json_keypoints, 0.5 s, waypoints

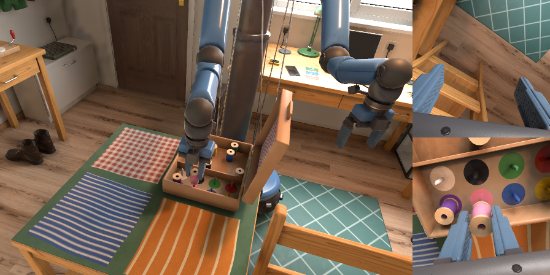R 597 -335 867, 0 0 -100, 39 92 0, 29. L 622 141 995, 0 0 -100, 0 100 0, 94. Base. Camera 1171 -422 1465, -77 15 -62, 13 99 8
{"right": {"points": [597.0, -335.3, 987.2, 587.4, -357.5, 867.2, 606.6, -312.9, 867.2]}, "left": {"points": [622.1, 140.9, 1114.9, 622.0, 197.9, 994.9, 622.0, 83.9, 994.9]}, "base": [0.0, 0.0, 0.000]}

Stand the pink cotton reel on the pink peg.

{"right": {"points": [596.9, -334.5, 974.1, 589.7, -351.7, 854.0, 604.5, -317.1, 854.1]}, "left": {"points": [621.9, 140.6, 1115.1, 621.9, 197.6, 995.1, 621.9, 83.6, 995.1]}}
